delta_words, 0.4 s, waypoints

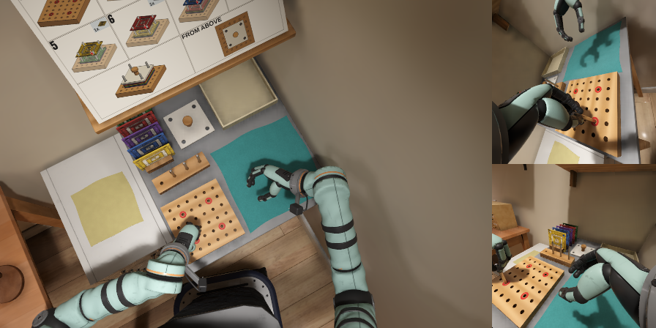R 36 1011 164, -53 77 -36, -56 0 83, 30, tips 13 18 105, 18 60 105, 4 61 105. L -122 1057 45, -1 100 -6, -25 -6 -97, 0, tips 12 -34 104, 20 -47 105, 5 -42 105. Base. Camera 1147, 1 97 22, 100 -1 0

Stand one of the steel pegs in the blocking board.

R right 0 open 1t500500500i500500500m500500500 L down 12t500496499i499503499m500500500 B500500500
